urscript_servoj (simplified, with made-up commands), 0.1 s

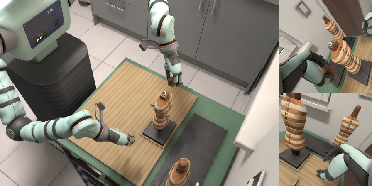R joints 42 28 -11 95 67 -89 62, 599 -153 145, 0 46 -89, 100 0 0, 18, tips 13 18 104, 13 61 105, 5 37 62. L joints 98 47 -76 78 98 -67 50, 642 79 267, 1 0 -100, -90 43 0, 19, tips 13 -24 104, 20 -56 105, 6 -55 105. Torso joints 226. Base. Camera 856 -448 983, -32 48 -82, 83 55 -1
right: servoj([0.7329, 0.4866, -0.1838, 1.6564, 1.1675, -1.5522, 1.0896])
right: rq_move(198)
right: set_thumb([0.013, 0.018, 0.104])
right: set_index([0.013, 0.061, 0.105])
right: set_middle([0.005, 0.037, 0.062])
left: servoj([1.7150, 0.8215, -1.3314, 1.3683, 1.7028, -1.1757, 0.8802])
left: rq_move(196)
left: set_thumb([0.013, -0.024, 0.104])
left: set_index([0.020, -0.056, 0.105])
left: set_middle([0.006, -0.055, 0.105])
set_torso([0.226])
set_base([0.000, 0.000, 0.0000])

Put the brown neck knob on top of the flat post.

right: servoj([0.7080, 0.4926, -0.1809, 1.6535, 1.1639, -1.5303, 1.0631])
right: rq_move(197)
right: set_index([0.013, 0.060, 0.105])
left: servoj([1.7936, 0.7584, -1.3190, 1.2974, 1.7670, -1.2543, 0.9115])
left: rq_move(243)
left: set_thumb([0.014, -0.038, 0.100])
left: set_index([0.019, -0.048, 0.103])
left: set_middle([0.005, -0.049, 0.102])
